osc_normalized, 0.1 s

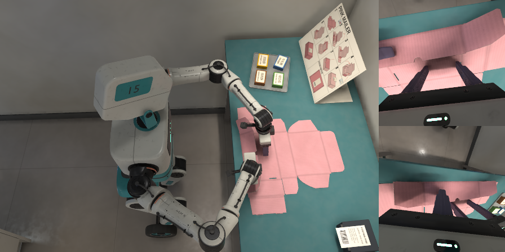R 489 -78 918, 16 38 -91, -3 93 38, 0. L 565 44 896, 16 0 -99, -1 100 0, 90. Base. Camera 276 -613 2329, -4 47 -88, 100 -1 -5

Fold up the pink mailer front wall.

[0.000, 0.000, 0.000, 0.000, 0.000, 0.000, 1.00, 0.000, 0.000, 0.000, 0.000, 0.000, 0.000, -0.41, 0.000, 0.000, 0.000]
